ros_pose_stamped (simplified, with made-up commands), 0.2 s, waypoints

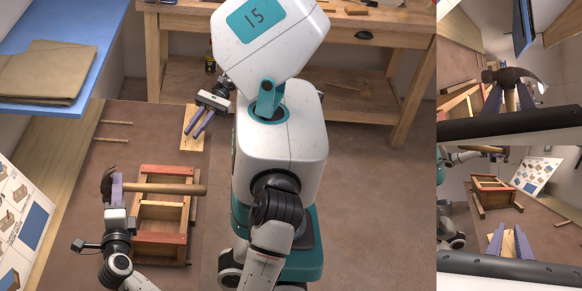R 274 -335 912, 47 81 -34, 86 -50 0, 24. L 431 89 1086, 17 -99 0, 0 0 100, 32. Base. Camera 201 921 1974, -1 -75 -66, -100 -4 6
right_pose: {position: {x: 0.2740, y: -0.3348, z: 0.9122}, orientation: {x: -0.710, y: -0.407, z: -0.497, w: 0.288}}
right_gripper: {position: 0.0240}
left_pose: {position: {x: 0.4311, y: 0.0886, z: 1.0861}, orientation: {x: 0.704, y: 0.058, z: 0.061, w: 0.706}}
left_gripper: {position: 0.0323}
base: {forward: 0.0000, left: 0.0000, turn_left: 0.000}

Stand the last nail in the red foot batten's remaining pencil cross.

right_pose: {position: {x: 0.2758, y: -0.3333, z: 0.9083}, orientation: {x: -0.711, y: -0.408, z: -0.496, w: 0.287}}
left_pose: {position: {x: 0.4308, y: 0.0884, z: 1.0874}, orientation: {x: 0.703, y: 0.058, z: 0.061, w: 0.706}}
left_gripper: {position: 0.0011}
base: {forward: -0.0001, left: 0.0000, turn_left: 0.000}
